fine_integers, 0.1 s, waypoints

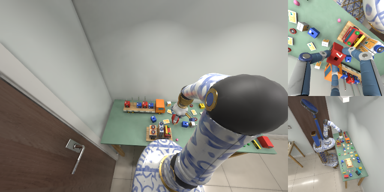R 362 -47 199, 1 0 -100, -5 100 0, 39, tips 0 -24 144, 27 11 146, -27 11 146. Base. Camera 18 156 799, 66 4 -75, 6 -100 0
36224,-4694,19857,-709,31275,-56,3912,0,-2380,14383,2709,1099,14580,-2747,1114,14550,0,0,0

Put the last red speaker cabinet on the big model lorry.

39348,1258,25331,3846,31148,61,2429,0,-1973,14268,1074,634,14002,-1114,679,13985,-2,51,-1
